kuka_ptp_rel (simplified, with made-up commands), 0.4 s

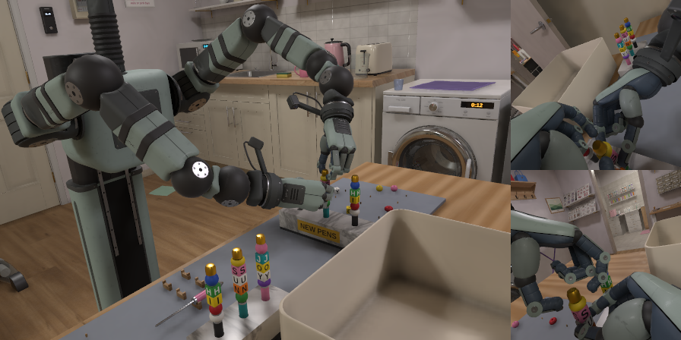R joints 112 -1 16 77 -40 14 29, 607 101 113, -10 92 -37, 99 11 0, 3, tips 13 27 104, 14 48 105, 5 37 53, -8 35 47. L joints 130 13 13 77 -19 -33 -24, 606 104 138, -18 -21 -96, -79 61 1, 16, tips 14 -20 91, 16 -59 91, 6 -37 60, -8 -34 54. Torso joints 642. Base. Camera 1003 -509 410, -65 69 -32, 74 67 -8

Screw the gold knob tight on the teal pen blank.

R: GRIP(0.0)
L: PTP_REL {A1 5.82, A2 3.02, A3 2.85, A4 15.24, A5 12.13, A6 20.95, A7 21.91}
L: GRIP(15.1)
L: SET_middle({middle_x 0.0, middle_y 0.0, middle_z 1.6})
